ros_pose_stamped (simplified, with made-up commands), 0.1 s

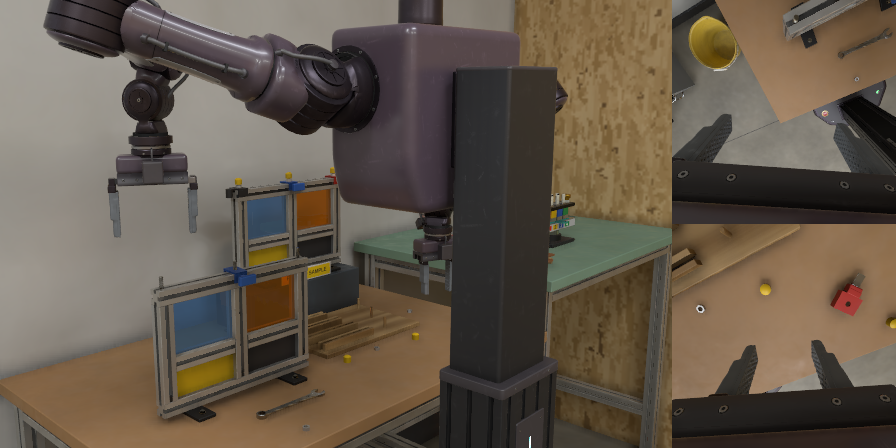R 341 -444 865, -1 0 -100, -35 -94 0, 58. L 362 304 1116, 0 0 -100, -50 -87 0, 110. Base. Camera -680 927 1344, 69 -70 -19, -71 -70 -1
right_pose: {position: {x: 0.3407, y: -0.4444, z: 0.8649}, orientation: {x: 0.984, y: -0.175, z: -0.005, w: 0.000}}
right_gripper: {position: 0.0576}
left_pose: {position: {x: 0.3624, y: 0.3039, z: 1.1162}, orientation: {x: -0.966, y: 0.260, z: 0.002, w: 0.000}}
left_gripper: {position: 0.1100}
base: {forward: 0.0000, left: 0.0000, turn_left: 0.000}

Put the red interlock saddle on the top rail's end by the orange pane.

right_pose: {position: {x: 0.3287, y: -0.4995, z: 0.8383}, orientation: {x: 0.961, y: -0.277, z: -0.003, w: -0.001}}
left_pose: {position: {x: 0.3623, y: 0.3040, z: 1.1162}, orientation: {x: -0.966, y: 0.260, z: 0.002, w: 0.001}}
base: {forward: 0.0002, left: 0.0000, turn_left: 0.000}
